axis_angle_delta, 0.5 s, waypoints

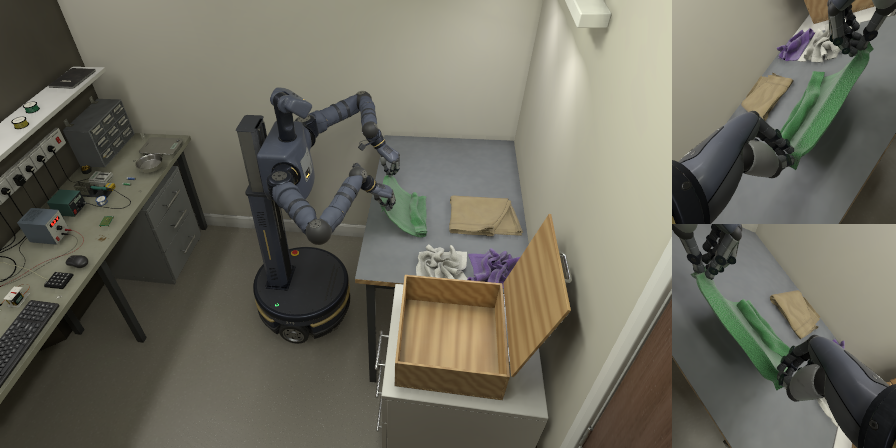R 479 -132 148, 3 0 -100, 91 41 3, 0, tips 16 50 120, 21 63 125, 4 59 124, -13 57 122, -27 60 110. L 480 98 149, 3 0 -100, -91 41 -3, 0, tips 15 -38 125, 21 -52 126, 4 -54 126, -13 -47 122, -27 -49 109. Base. Camera 672 -1756 1517, -18 72 -67, 98 19 -7

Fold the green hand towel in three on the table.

right position: -0.8 0.1 7.1; rotation: 0.16 -0.99 -0.02 2.1; thumb: 0.3 2.2 -1.4; index: -0.1 -2.0 -0.8; middle: 0.0 -0.7 -0.3; ring: 0.0 0.1 0.0; little: 0.0 0.1 0.0
left position: -0.9 0.0 7.2; rotation: 0.00 -0.98 0.20 1.9; gripper: 0.0; thumb: 0.6 -4.1 -2.3; index: -0.3 2.5 -1.2; middle: 0.1 1.4 -0.7; ring: 0.0 0.0 0.0; little: 0.0 0.0 0.0
base: 0.0 0.0 0.0
